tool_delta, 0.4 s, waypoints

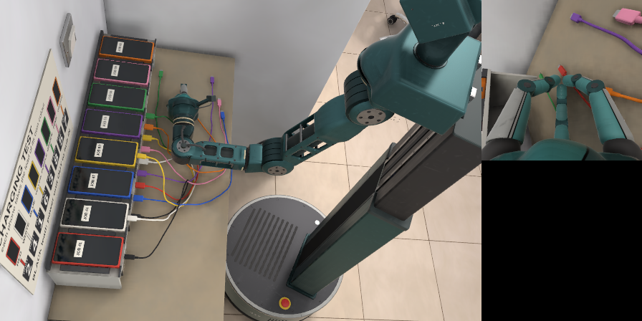R 16 1194 867, -4 54 84, 3 84 -53, 5, tips 0 -12 153, 9 5 152, -9 5 152. Base. Camera 1228, 15 87 47, 99 -17 0

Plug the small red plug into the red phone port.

R500496504500502501504t500497500i503502500m497502500 B500500500
